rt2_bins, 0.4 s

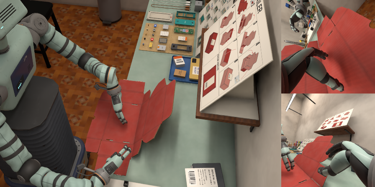R 572 -222 909, 9 87 -49, 74 28 61, 43, tips 13 12 104, 17 68 105, 4 68 105. L 526 17 829, 27 18 -95, -33 94 8, 81, tips 13 10 103, 18 -89 104, 3 -89 105. Base. Camera 747 -770 1935, -11 63 -76, 99 16 -1

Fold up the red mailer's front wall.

0 87 142 117 96 80 141 140 128 129 128 129 125 128 128 125 128 136 125 128 105 172 103 0 128 128 128 128 128 128 128 128 128 128 128 128
